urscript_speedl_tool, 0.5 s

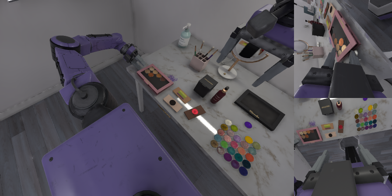R 243 227 219, 0 100 0, 62 0 -78, 94. L -36 557 558, 72 53 -45, -53 84 13, 44. Camera 600, 0 87 49, 100 0 0

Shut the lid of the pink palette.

speedl(in_tool([0.000, 0.000, 0.000, 0.00, 0.00, 0.00]), a=5) # right
rq_move(0) # right
speedl(in_tool([-0.016, -0.049, -0.103, 0.00, 0.00, 0.00]), a=5) # left
rq_move(135) # left
